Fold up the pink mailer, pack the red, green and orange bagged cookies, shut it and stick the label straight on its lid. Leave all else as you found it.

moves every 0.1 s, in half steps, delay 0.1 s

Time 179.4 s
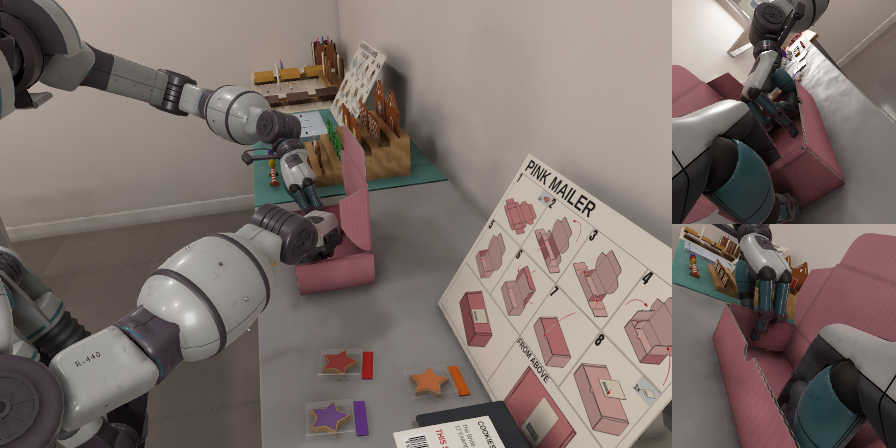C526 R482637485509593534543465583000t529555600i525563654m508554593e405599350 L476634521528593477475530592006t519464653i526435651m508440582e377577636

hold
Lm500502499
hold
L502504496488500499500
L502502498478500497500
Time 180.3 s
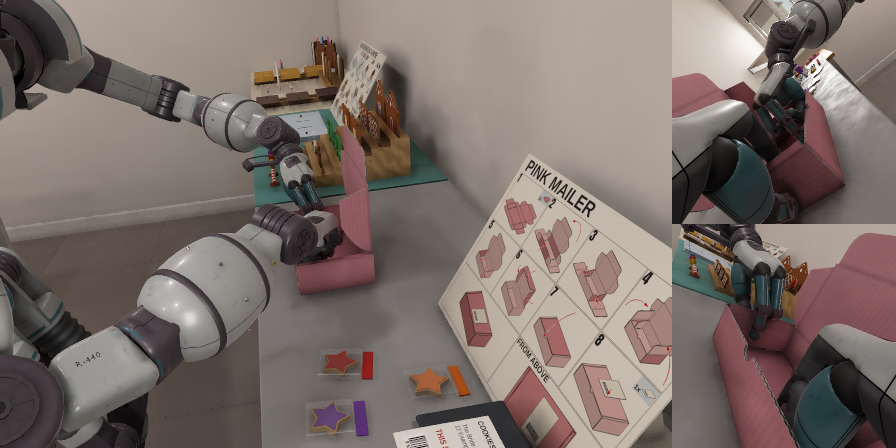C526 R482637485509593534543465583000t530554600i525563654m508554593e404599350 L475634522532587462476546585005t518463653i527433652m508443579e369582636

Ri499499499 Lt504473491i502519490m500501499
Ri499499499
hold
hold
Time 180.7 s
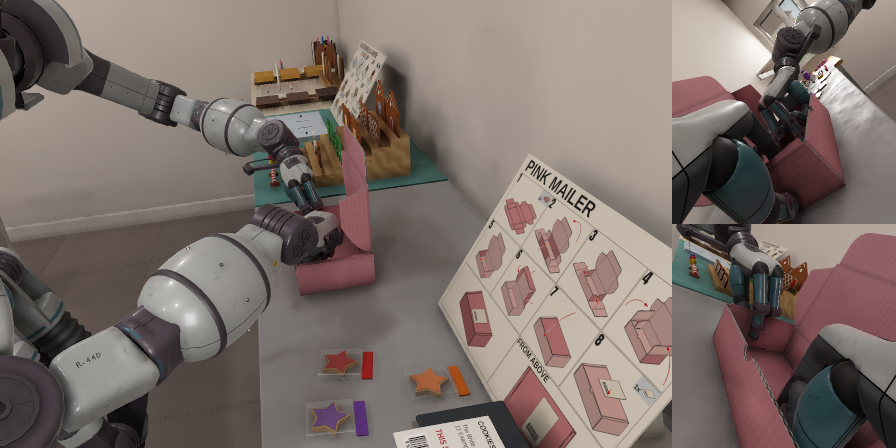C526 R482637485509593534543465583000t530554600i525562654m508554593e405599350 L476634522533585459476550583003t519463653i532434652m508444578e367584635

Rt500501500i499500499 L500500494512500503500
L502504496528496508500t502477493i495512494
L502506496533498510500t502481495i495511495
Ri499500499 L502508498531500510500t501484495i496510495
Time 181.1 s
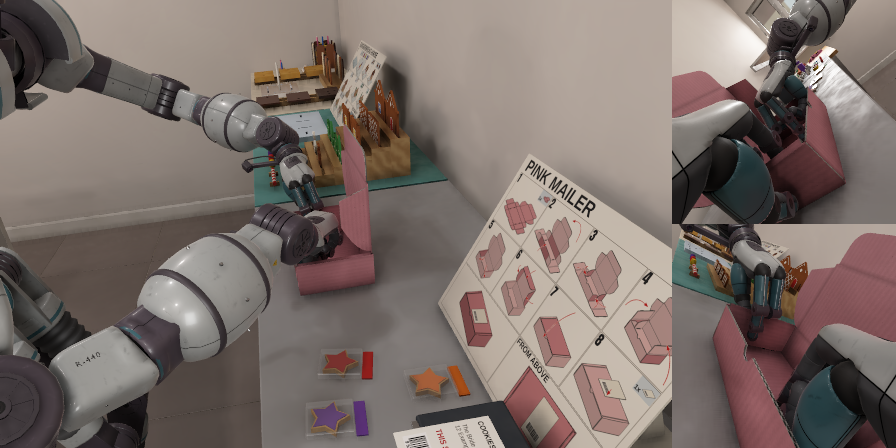C526 R482637485509593534543465583000t530554600i525562654m508554593e404599350 L476634522532589468473541587001t520461653i531434652m508444578e372578637

L506514498529500510500t503488497e545482493
L506520498529500510500t503487497i501513495
L506526498529500510500t503489497i501511496
Rt499500500i499499499 L508534499527500510500
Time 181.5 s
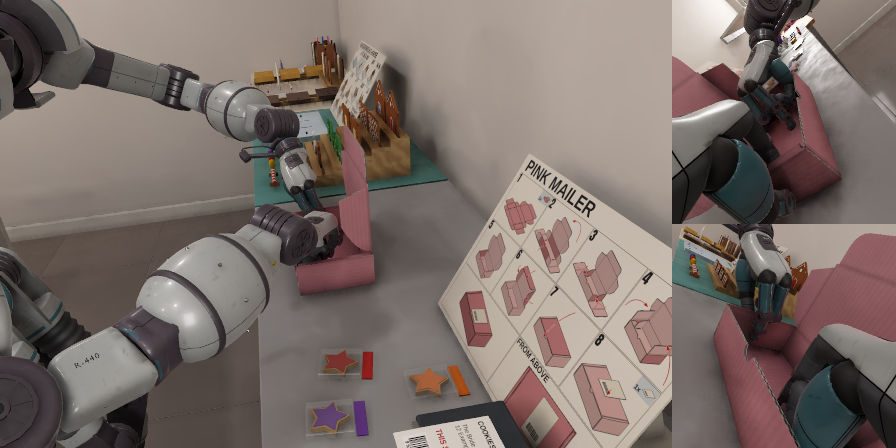C526 R482637485510593534543465583000t530555600i525563655m508554593e404599350 L475634522526596488471520593000t518457652i526433651m508444575e381573636

Ri499499499 L508540499523500510500t505485495i501506498
L508544501518500507500t505485496
L508544503512500505500
Ri499498499 L506544502
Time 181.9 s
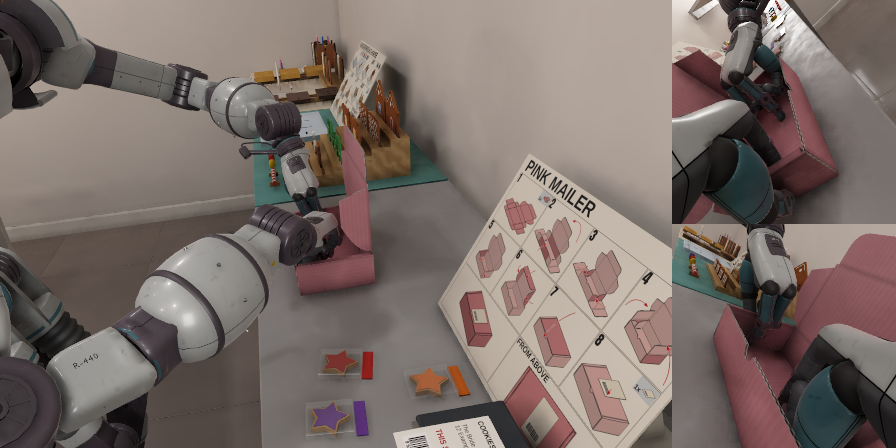C526 R482637485510593534544465583000t530555600i525564655m508554593e404599350 L475635522522598503470504595000t518456652i525433652m508444574e387574632

L506542504
hold
hold
L510532505t502493498i500503499m500500503
L514524507t500501500i500501500m500500501
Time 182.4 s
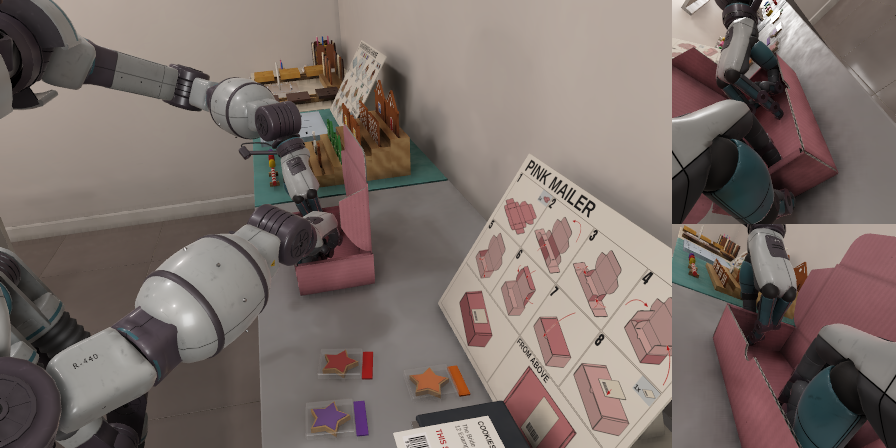C526 R482637485510593534544465583000t529555600i525564655m508554593e404599350 L476636522522597505470502595000t518456652i526433652m508444574e388574632

L516514507i500499500
L514506507m500500501
Ri499497498 L512504507t500500499i500499500
L508504505t500501500i500498500m500501502
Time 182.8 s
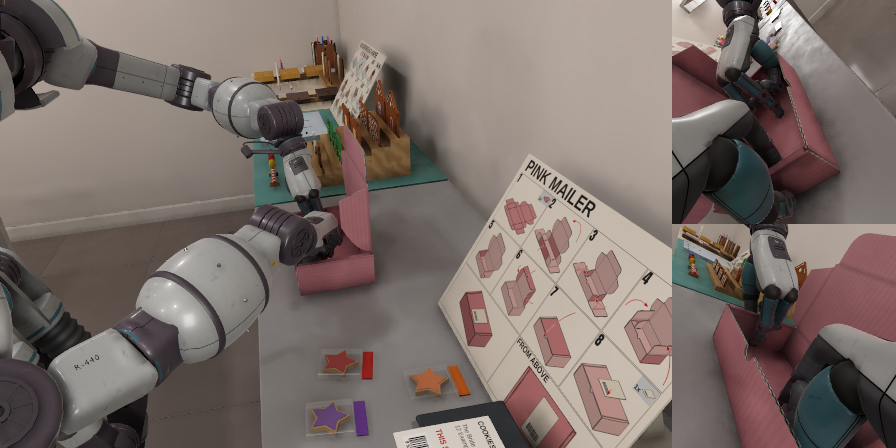C526 R482637485510593534544465583000t529555600i525563655m508554593e404599350 L477636522521598506470501595001t518458652i525431652m508444574e389574632

Lt500507500i499494500m500501503
Rt501500500i499498499 L504506502500500502500t502510501i498485501m500504508
Lt502513501i496479502m500501515
Lt502510501i497486502m500500515
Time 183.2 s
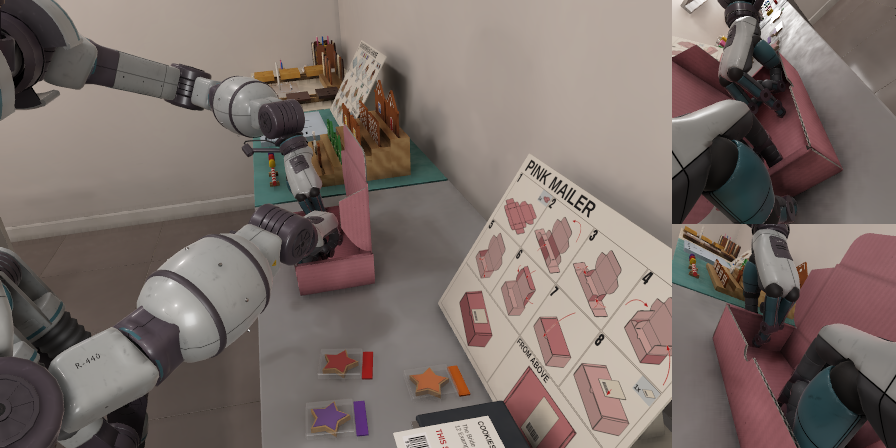C526 R482637485510593534544465583000t530554600i525563654m508554593e404599350 L477635523521598505470501595012t519466652i524420653m508447578e389573632

Li499494501m500499514
Lt501503500m500497517
R500524498 L504494500t501501500m500496516
R500506500494500504500 L506460500m499494516
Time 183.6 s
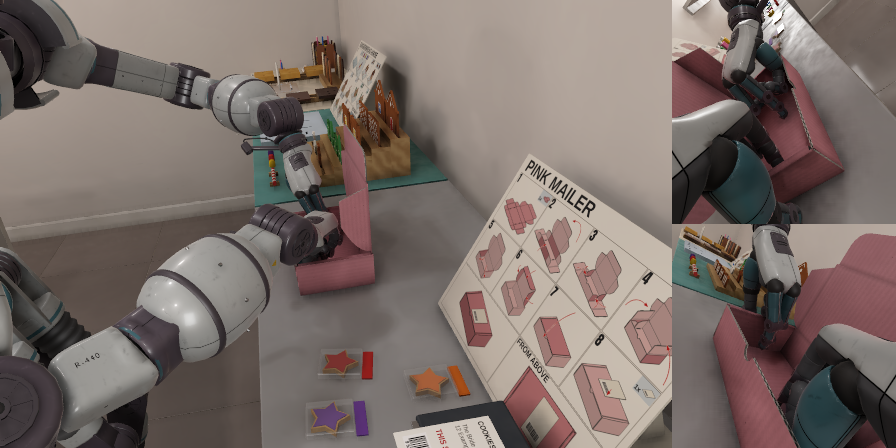C526 R482637485510593534543465583000t530554600i525563654m508554593e405599350 L477633523521598505470502595024t521474653i522410654m509448590e389573632

R503496510490508505500 L506436502498500502500m499495510
R511490521484520505500 L502418506494500500500m499499502e497460518
R514486529482526505500t500501500i499501500 L496436532486494503500m500502495
R514484533480528507500 L500460564476486506500m500502493
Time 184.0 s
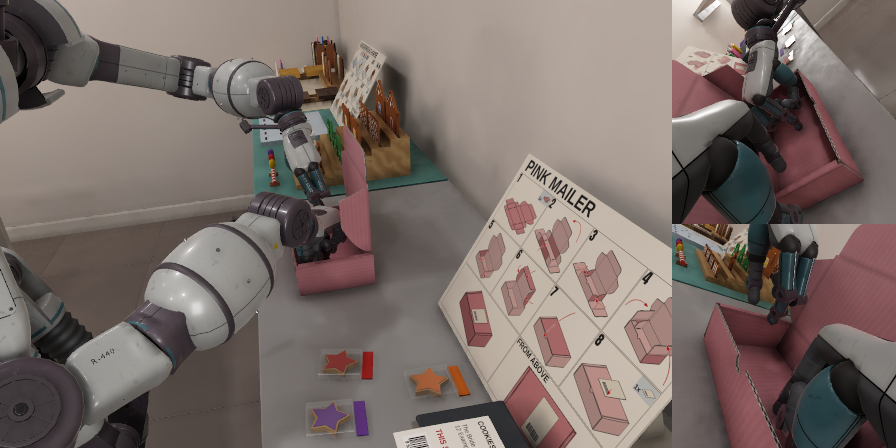C526 R484635487509596526552473581000t530554600i526560654m508554593e407602353 L478619524521598502470504595027t521474653i522410654m508443603e389568635

R516486535480530507500i500501501 L508484585471480510500
R518488535480530505500 L520490592471480512500m500501497
R513506523486522503500i500499500 L534496590473480510500m500501497
R505530508i500499500 L548502589473480508500
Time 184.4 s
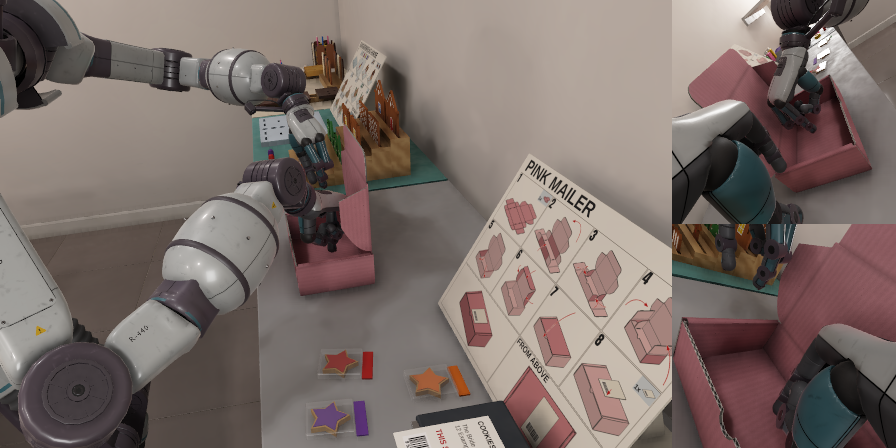C526 R487633494508599511570487570000t530555600i526560654m508554593e414610370 L481613544515597483454522586026t521474653i522410654m508445596e374562643

R500534498 L566508568477480509500m500501497
R498518498 L583506542480482507500e527520484
L567508516488488505500
L532508506496494502500
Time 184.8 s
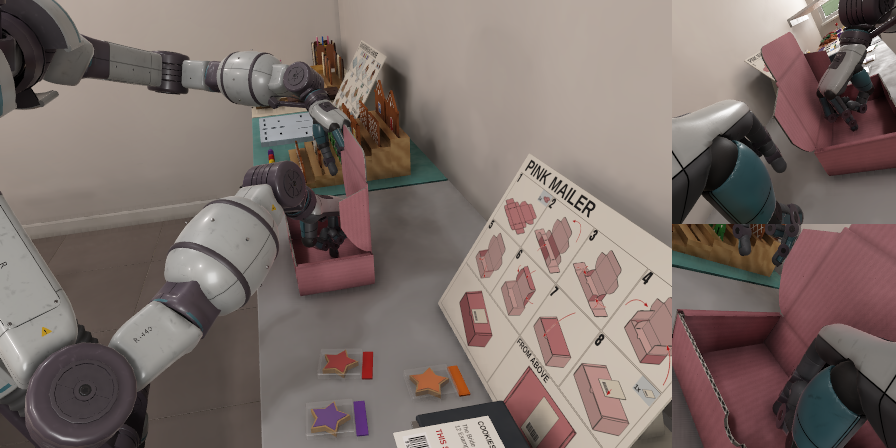C526 R487636494509599510570486570000t530554600i526560654m508554593e413611371 L494613553513595470444532576025t521474653i522410654m508446593e374564642

hold
hold
hold
hold
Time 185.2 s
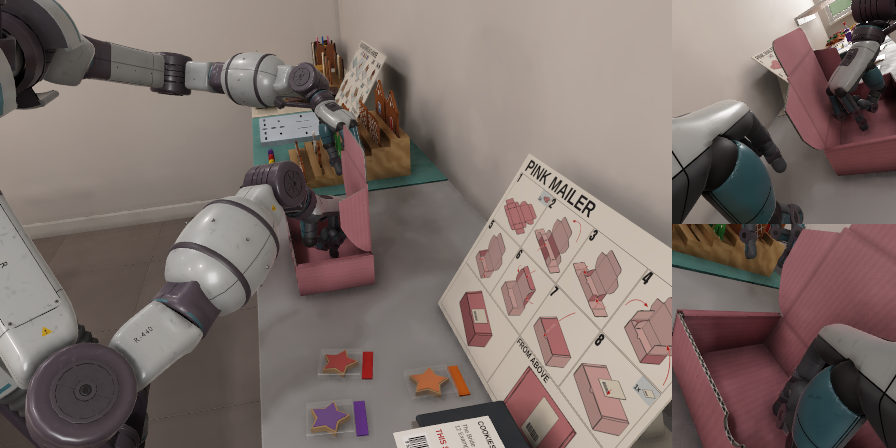C526 R487636494509599510570486570000t530554600i526560654m508554593e413611371 L496614554513595470442532575025t521474653i522410654m508446593e376565641

hold
L500504498
hold
hold
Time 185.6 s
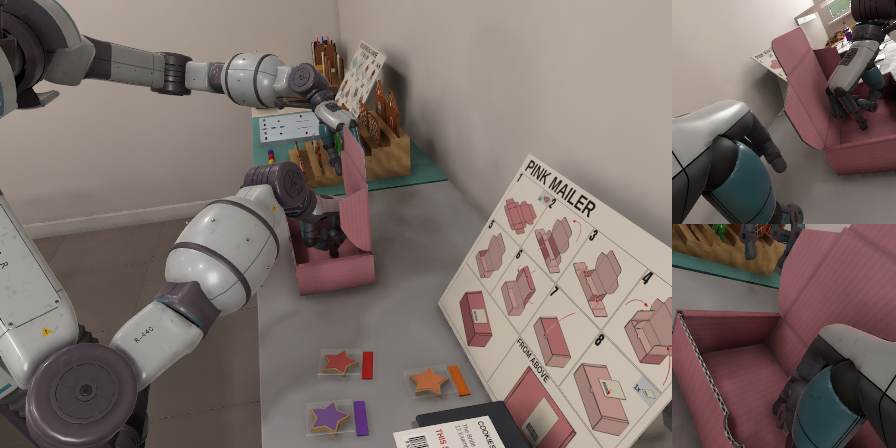C526 R487636494509599510570486570000t530554600i526559654m508554593e413611371 L496614553513595470442532575025t521474653i522410654m508446593e376565641

hold
R498512498
R498518498
R498522498
R498528498
R498530498i500501500
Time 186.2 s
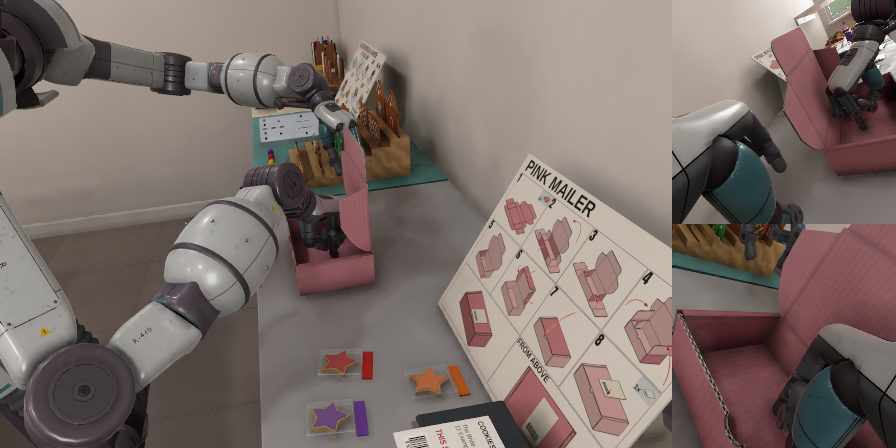C526 R487636494510599511570486570000t530554600i526559654m508554593e412611370 L496614553513595470442532575025t521474653i522410654m508446593e376565641

hold
hold
hold
hold
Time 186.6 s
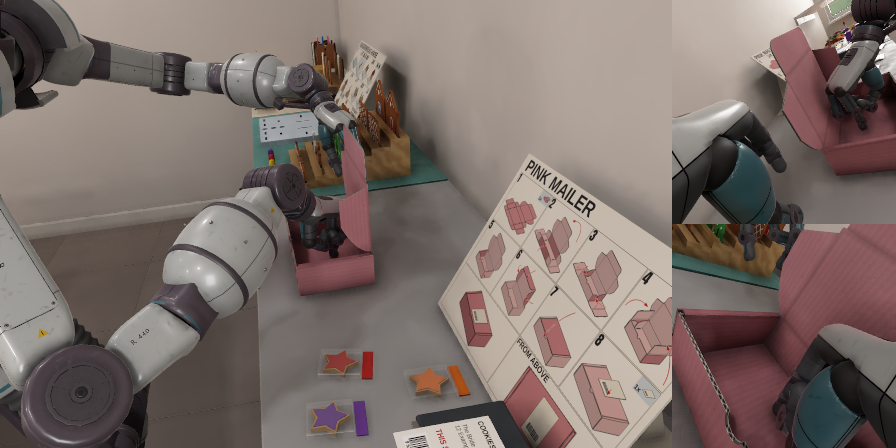C526 R487636494510599511570485570000t530554600i526559653m508554593e412612370 L496614553513595470442532575025t521474653i522410654m508446593e376565641

L509498460
R498532500 L509496426502500500500
Ri500502501 L482498433504498498500
L452500467504496494500
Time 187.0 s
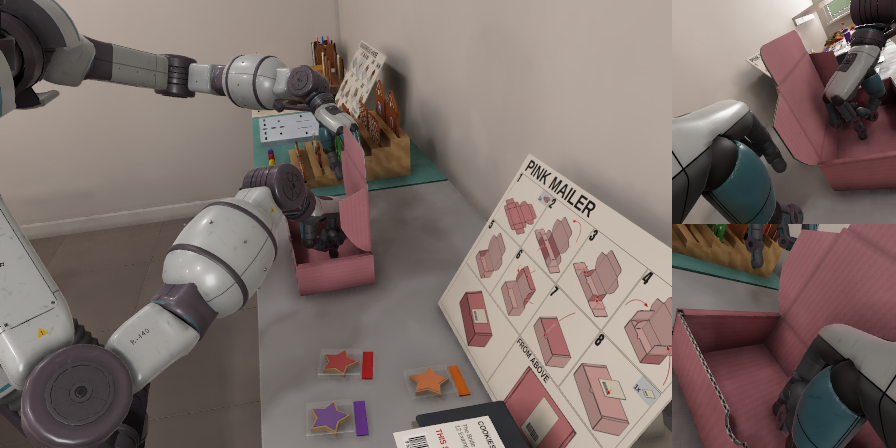C526 R487636494510599511570485569000t530553600i526559653m508554593e412612370 L496614544513595471442531576025t521474653i522410654m508446593e380566639

Ri499504501 L433502486503496492500e448478529
Ri499503501 L433504486501496492500e448478527
R498532500 L444506470505492488500
L457504451507490484500
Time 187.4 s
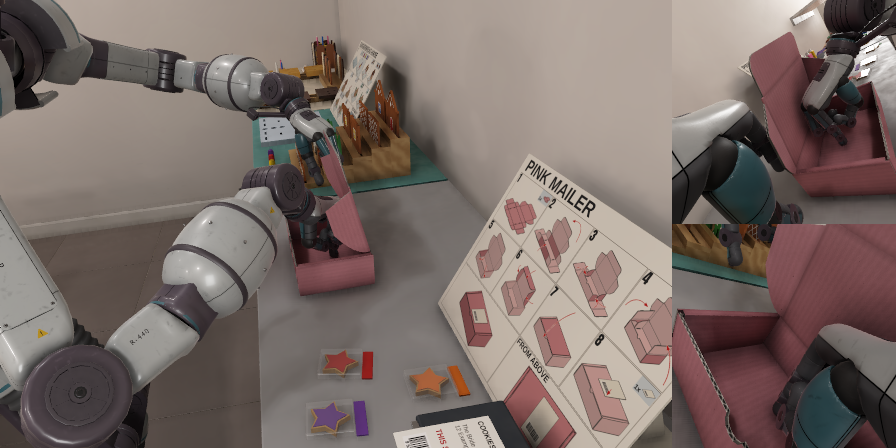C526 R487636494510599512570485569000t530554600i526560654m508554593e412612370 L483614540520595475441533574026t521474653i522409655m508446593e372563643

L478502442509488481500i500502500e491540487
L500500442511486479500e502580468
L520502443513484479500e511610449
L538506444516482477500e522616435
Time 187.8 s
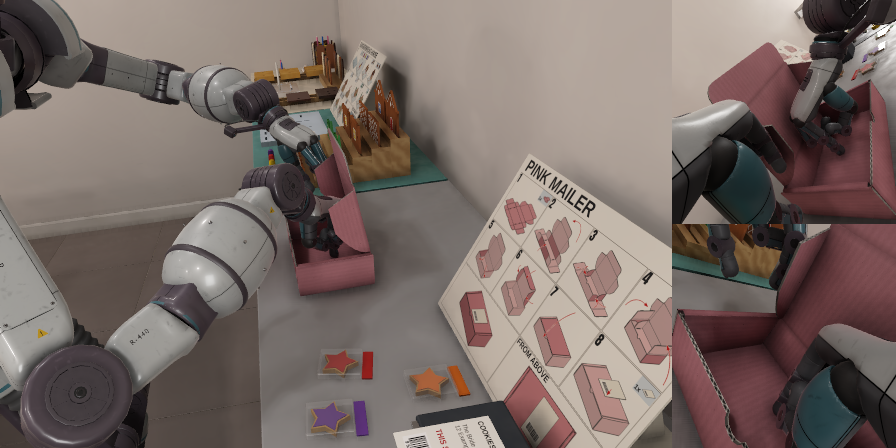C526 R487636494510599512570485569000t530554600i526560654m508554593e412612370 L479614528535592484439536571025t521474653i522411655m508446593e369570641

R498532500496500504500 L551506451515482479500e535602430
L561504460515484481500e543582433
L556504476513488485500i499498500e538556446
L533504488e520528471
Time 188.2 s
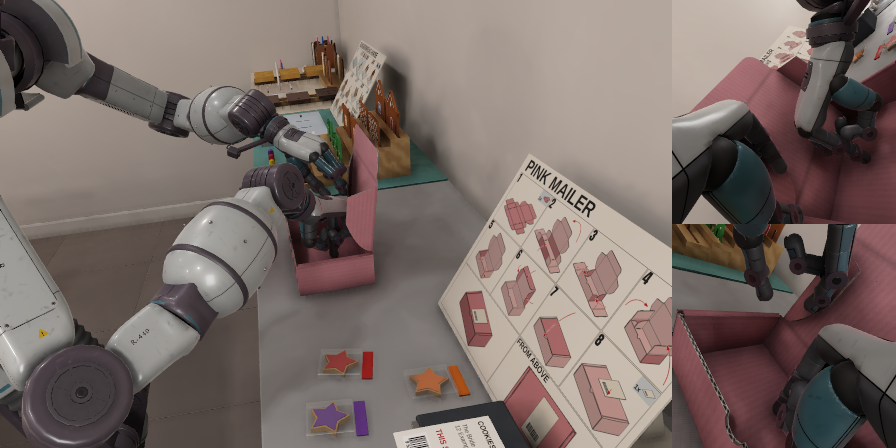C526 R487636494510599511570485569000t530554600i526560654m508554593e412612370 L490614519549587498436537567024t521474653i522413654m508446593e375591628

Li499496501e507510490
Li499495501
L506504502500498500500i499494501
hold
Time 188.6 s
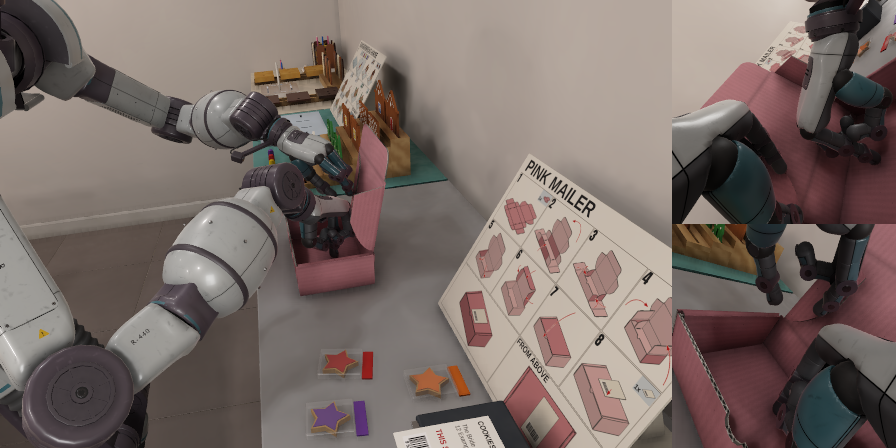C526 R487636494510599511570485569000t530554600i526560654m508554593e412612370 L491614519551586501436538567024t521474653i522412655m508446593e378594625

Li499494500
hold
L496504506500500502500
Ri500502500 L471502514502502506500
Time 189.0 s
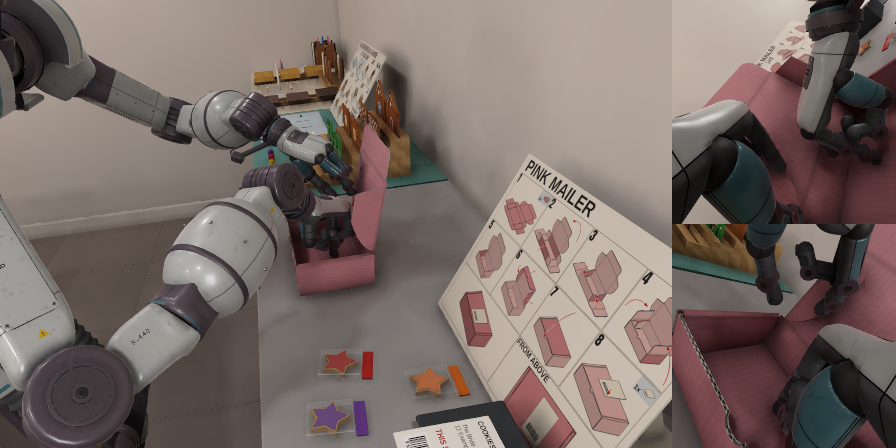C526 R487636494510599511570485569000t530554600i526560654m508554593e412612370 L491614519551586501436537567026t521474653i522409655m508446593e377594625

L452498525499504512500
R498532498 L451496537497506520500
Ri500501500 L453494543494504526500
L451492543492502526500i500502500
